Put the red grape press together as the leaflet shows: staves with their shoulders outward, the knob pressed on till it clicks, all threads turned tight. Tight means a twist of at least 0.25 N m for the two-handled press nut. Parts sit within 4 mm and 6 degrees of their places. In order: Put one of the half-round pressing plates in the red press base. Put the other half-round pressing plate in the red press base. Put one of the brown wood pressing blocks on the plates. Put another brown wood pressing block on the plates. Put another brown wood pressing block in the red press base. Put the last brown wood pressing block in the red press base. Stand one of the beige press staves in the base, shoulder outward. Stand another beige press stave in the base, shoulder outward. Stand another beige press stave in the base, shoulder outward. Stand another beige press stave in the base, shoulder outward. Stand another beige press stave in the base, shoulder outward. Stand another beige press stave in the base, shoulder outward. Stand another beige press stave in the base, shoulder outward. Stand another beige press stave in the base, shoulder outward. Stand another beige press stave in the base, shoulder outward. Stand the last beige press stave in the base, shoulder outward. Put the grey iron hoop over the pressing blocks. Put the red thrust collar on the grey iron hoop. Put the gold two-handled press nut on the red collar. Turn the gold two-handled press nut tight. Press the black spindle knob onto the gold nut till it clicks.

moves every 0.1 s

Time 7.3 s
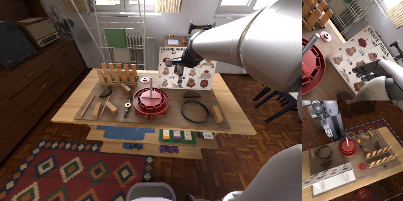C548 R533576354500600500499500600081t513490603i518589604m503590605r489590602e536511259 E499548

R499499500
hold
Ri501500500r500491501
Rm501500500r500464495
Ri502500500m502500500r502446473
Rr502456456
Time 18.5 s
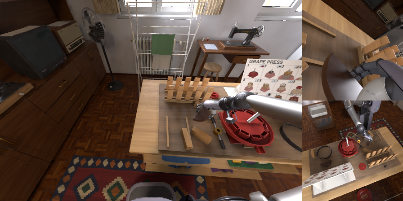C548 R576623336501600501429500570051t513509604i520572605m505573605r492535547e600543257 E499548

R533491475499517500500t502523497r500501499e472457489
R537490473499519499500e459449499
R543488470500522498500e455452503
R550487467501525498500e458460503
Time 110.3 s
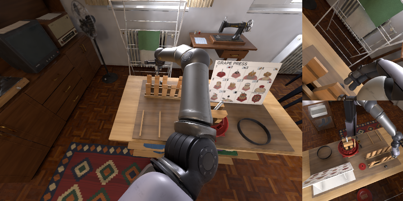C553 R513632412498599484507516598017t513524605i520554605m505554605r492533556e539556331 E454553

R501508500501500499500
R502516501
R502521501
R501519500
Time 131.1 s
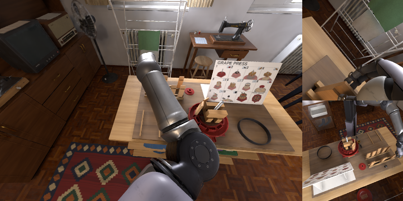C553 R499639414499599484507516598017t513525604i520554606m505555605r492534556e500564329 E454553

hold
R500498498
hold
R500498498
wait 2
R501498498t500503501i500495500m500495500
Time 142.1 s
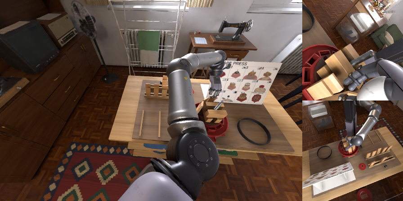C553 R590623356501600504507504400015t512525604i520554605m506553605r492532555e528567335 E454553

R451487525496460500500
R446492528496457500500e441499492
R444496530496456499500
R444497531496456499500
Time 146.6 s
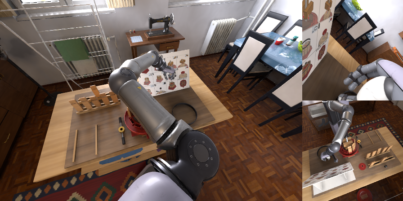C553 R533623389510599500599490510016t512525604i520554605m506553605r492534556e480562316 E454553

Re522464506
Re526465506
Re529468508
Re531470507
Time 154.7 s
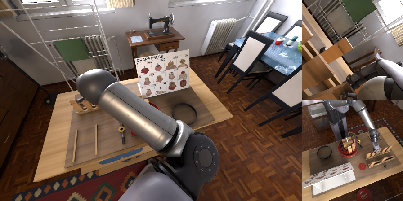C553 R420639367504599517469485594004t512529604i520546605m505547605r492530553e470552299 E454553

hold
R500491499
R501483499
R501472499
R503465498499499500500
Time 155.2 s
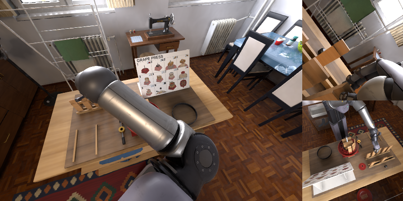C553 R420635367504599517469485594004t512529604i520546605m505547605r492530553e471549299 E454553

R509460492495492500500e528463508
R518459485491483500500e544454516
R534462485488472499500
R549468489488465498500
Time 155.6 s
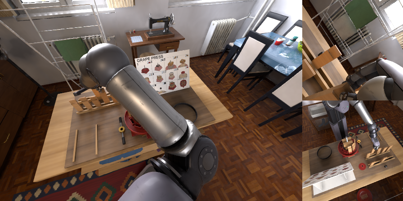C553 R425623364503599510456493590004t512529604i520546605m505547605r492530553e483536303 E454553

R561476498491460497500
R568483504495459498500
R572489509499459500500
R575494510502459502500
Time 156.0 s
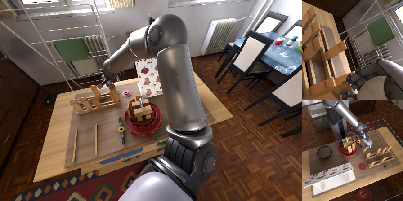C553 R445617365503600503423500563004t512529604i520546605m505547605r492530553e517531318 E454553

R577497510504460504500
R579499509505460506500
R580500508505460507500
R579502505503460508500
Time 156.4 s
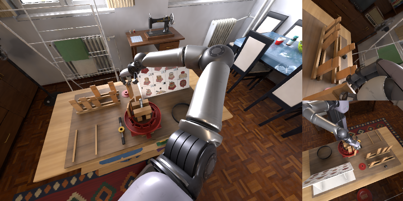C553 R469615369495600508403493525004t512529604i520546605m505547605r492530553e556554325 E454553

R578503498501459509500
R576504490498458511500e540580477
R571505479495458512500e525560479
R565507472492460511500
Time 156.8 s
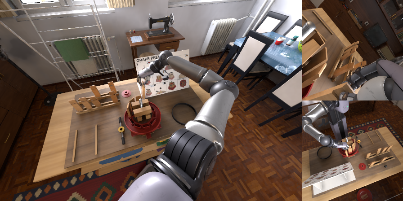C553 R492616367481598503403482481004t512529604i520546605m505547605r492530553e572581318 E454553

R554507468491464510500
R541508469490469508500
R527509473492477505500
R516508479494484503500
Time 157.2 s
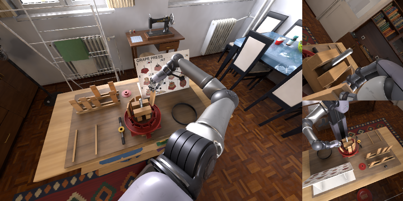C553 R507618357473595487418470451004t512529604i520546605m505547605r492530553e574588315 E454553

R509506486496491501500
hold
hold
hold
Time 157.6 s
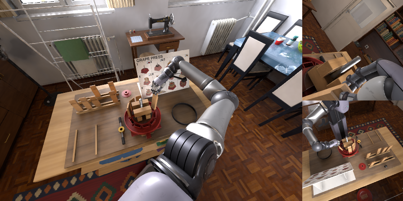C553 R509620354473595481423467446004t512529604i520546605m505547605r492530553e575589314 E454553

hold
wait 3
R498500499
hold
hold
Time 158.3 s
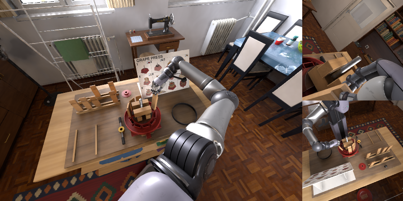C553 R509620354474595481423468446004t512529604i520546605m505547605r492530553e575588314 E454553

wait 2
R498500498
R497500497501500500500
R495501496502501501500
R494501495503502501500
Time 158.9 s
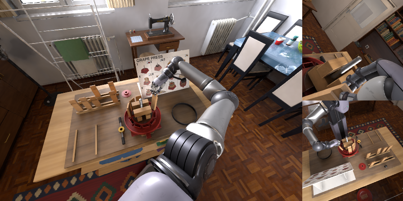C553 R509620353473595482423468446004t512529604i520546605m505547605r492530553e575589314 E454553

R495502496
R497502497
R499502500
R500501502
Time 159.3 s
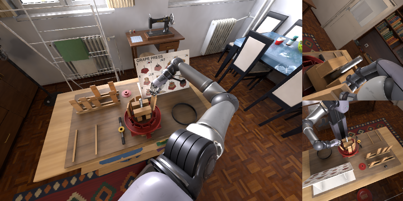C553 R508621353472595484422468446004t512529604i520546605m505547605r492530553e575591313 E454553

R500501504
R500500504
R498501501502500499500
R497501497504500498500
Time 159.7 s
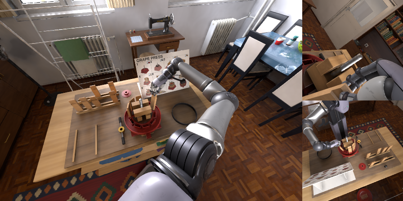C553 R508622354473595484422468446004t512529604i520546605m505547605r492530553e575589314 E454553

R496501494505500497500
R496500492505500497500
R495500492506500497500
R495500492506501497500
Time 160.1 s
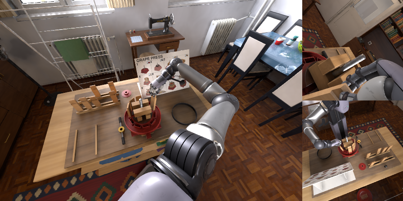C553 R507622352476596490421474444004t512529604i520546605m505547605r492530553e576591312 E454553

R495501492505501497500
R496502493505501497500
R496503493505500497500
R496503493505500497500
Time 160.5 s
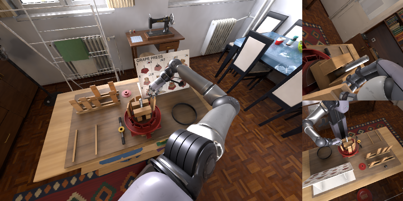C553 R506623350479598496420480444004t512529604i520546605m505547605r492530553e577593311 E454553

R496503493504500498500
R497504494503500498500
R497505495
R498506496502500499500
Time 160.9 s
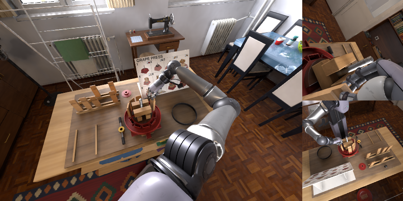C553 R505625349481598499419484443004t512529604i520546605m505547605r492530553e578594309 E454553

R498507496502500499500
R498507496
R498507497502500499500
R498506497
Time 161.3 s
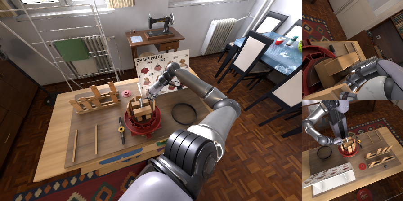C553 R504627348482598501419486443004t512529604i520546605m505547605r492530553e578595309 E454553

hold
R499502498
hold
hold
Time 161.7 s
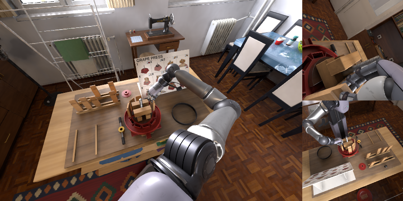C553 R504628347482598502419487443004t512529604i520546605m505547605r492530553e578595308 E454553

hold
Rt501509497i499496498m500496498r500499501
R500498499t500503499i500499499m500499499
Rt500499500i500501500m500501500r500500499
R499496499t500498500i500502500m500502500r500501499
R499492499t500497500i500503500m500503500
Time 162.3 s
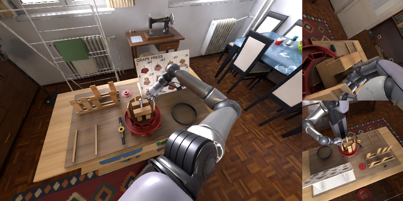C553 R504628347482598502419487443008t512527604i520548605m506549605r492530553e578595308 E454553

R498487501500501499500t500496500i500504500m500504500
R491484507499506498500i500506500m500506500r500502501
R480482514499513497500t500498500r500503502
R460483519498524496500
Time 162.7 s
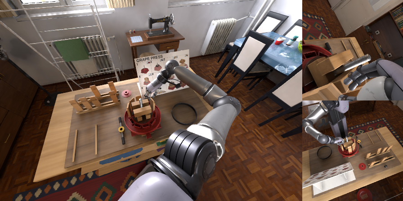C553 R501623350485599503415488449017t512524604i520554605m506554605r492532554e577592310 E454553

R442485520498533495500r500502501
R428489517497539494500
R420493514497542493500
R417497511496543494500
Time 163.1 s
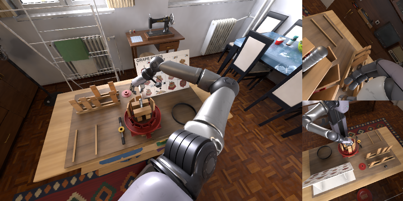C553 R483620355493600503402494483018t512524604i520555605m506555605r492533555e570576320 E454553

R415501509496543495500
R415504508496543496500
R415506507495543497500
R415507506496543499500
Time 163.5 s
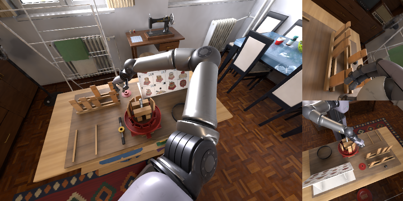C553 R454621359502600499407502536018t512524604i520555605m506555605r492533555e545553328 E454553

R415508505496543501500
R416510503499544503500
R418513501501544506500
R422518498505544508500e393503460
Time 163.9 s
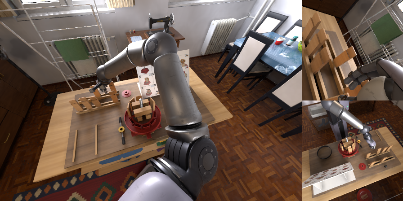C553 R428625361498600496434502575018t512524604i520555605m506555605r492533555e509541324 E454553

R428522495509542511500e404518458
R441528494510534510500e422529463
R456532494509526509500
R474530495506515506500
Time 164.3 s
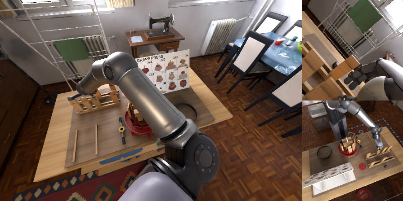C553 R410634360489599507466490593018t512524604i520555605m506555605r492533555e483549313 E454553

R487525497
R496515498
hold
hold
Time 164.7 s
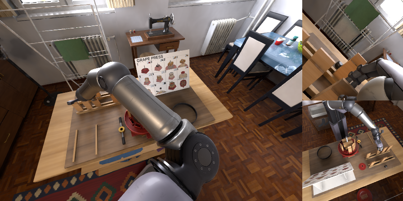C553 R408639360488599509469487594018t512524604i520555605m506555605r492533555e477554310 E454553

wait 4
R501499500
hold
hold
R502498500501500500500t500504500i500495500m500495500
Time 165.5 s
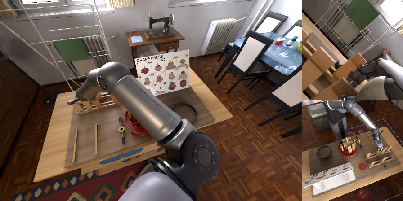C553 R408639360488599509469487594018t512524604i520554605m506555605r492533555e477554310 E454553

R502498501
R502498501i500495500m500495500
Rt500504500i500495500m499495500
Ri500495500m500495500
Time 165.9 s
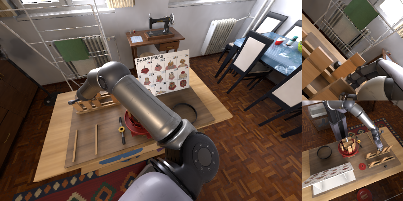C553 R409639360488599510469487594007t512528604i520548606m505548606r492533555e477554310 E454553

Rt500503500i500494500m500495500
Rt500501499i499498499m500499499
Rt501507498i499497498m499497498r500501499
Rt501512496i498495497m499496497r500500498
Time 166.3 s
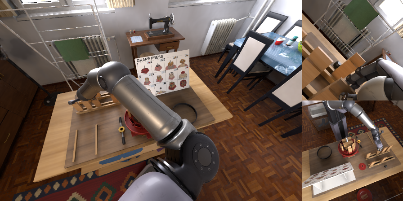C553 R409639360488599510469487594006t512529604i520547605m505547605r492534554e477554310 E454553

Rt502513496m499495498r500500497
Ri498494498m500494497
Rr500500498
R500498498t501512496r500500498
Rr500500498
hold
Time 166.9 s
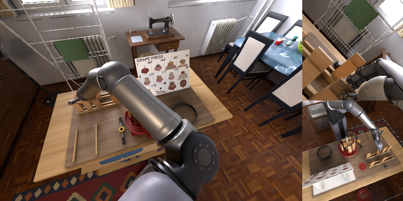C553 R409639360488599510469487594005t512530604i519547605m506547605r492534550e477554310 E454553

Rr500500498
hold
hold
Rr500498500
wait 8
R500491500
R500483501
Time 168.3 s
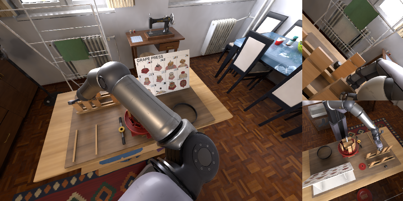C553 R409639360488599510469487594005t512530604i519547605m506547605r492532549e477554310 E454553

R500472500
R503466499499498499500
R515465499497489498500
R529466499494478496500e548469522
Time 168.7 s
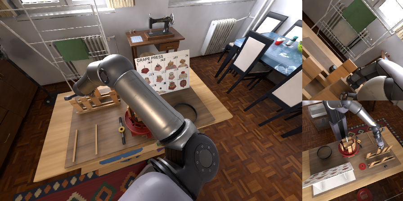C553 R410630361488599509467488593004t512530604i519547605m506547605r492532549e481548310 E454553

R544472498492467495500e569473534
R554478497491460494500e585486542
R560483498493455495500e596504545
R562487499496453496500e601523542
